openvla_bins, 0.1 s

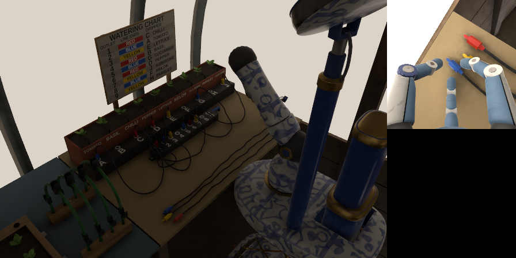R 395 -69 1697, 55 38 75, -43 89 -14, 36, tips 0 -26 147, 23 13 147, -23 13 147. Base. Camera 1037, -1 -79 -62

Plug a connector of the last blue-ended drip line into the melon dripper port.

129 131 132 128 128 128 48 128 130 128 127 127 128 129 127 128 128 128 128
